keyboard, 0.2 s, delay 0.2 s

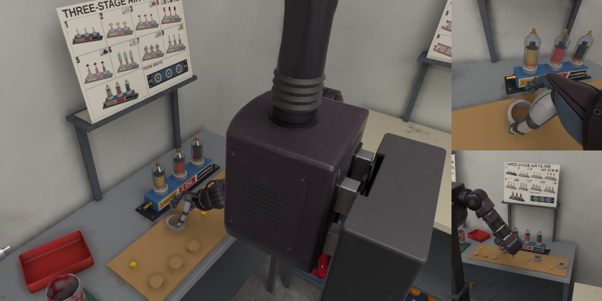R -141 791 775, -56 81 -17, -29 0 96, 71, tips 12 -2 104, 20 81 105, 6 81 105, -9 34 56, -18 33 50. Base. Camera 852, 1 58 82, 100 -2 0

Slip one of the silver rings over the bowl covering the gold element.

> f16 x6 thumb 0 4 0 index 0 -5 0 middle 0 -5 0
